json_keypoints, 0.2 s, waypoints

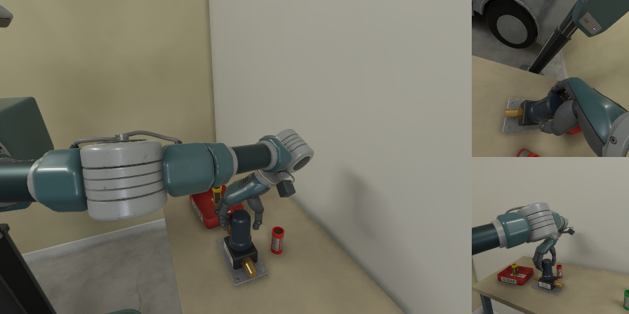R 568 -159 115, 0 0 -100, -95 31 0, 57, tips 15 11 124, 21 82 125, 4 82 125, -13 82 121, -27 84 109. Base. Camera 455 -590 535, 21 86 -46, 97 -24 -1
{"arm": {"points": [568.5, -158.4, 235.5, 604.8, -170.5, 115.5, 532.0, -146.7, 115.5], "thumb": [15.0, 10.7, 124.3], "index": [21.3, 82.4, 125.5], "middle": [3.7, 82.3, 125.3], "ring": [-12.9, 82.1, 121.1], "little": [-27.5, 84.3, 109.4]}, "base": [0.0, 0.0, 0.000]}

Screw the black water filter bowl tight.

{"arm": {"points": [570.1, -158.0, 235.8, 606.2, -151.4, 115.4, 531.8, -165.1, 116.1], "thumb": [14.8, 11.4, 124.4], "index": [21.3, 82.2, 125.5], "middle": [3.6, 82.2, 125.3], "ring": [-12.9, 82.3, 121.1], "little": [-27.4, 84.5, 109.4]}, "base": [0.1, 0.0, 0.000]}
